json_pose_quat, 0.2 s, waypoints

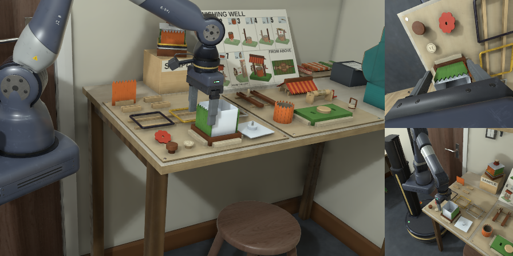R 381 -321 75, 0 1 -100, 40 92 1, 88. Base. Camera -542 -953 507, 75 53 -39, 60 -79 7
{"arm": {"position": [0.381, -0.321, 0.075], "rotation": [0.002, 0.202, 0.979, 0.003], "gripper": 0.088}, "base": [0.000, 0.000, 0.000]}

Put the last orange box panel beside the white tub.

{"arm": {"position": [0.381, -0.321, 0.095], "rotation": [0.002, 0.203, 0.979, 0.003]}}
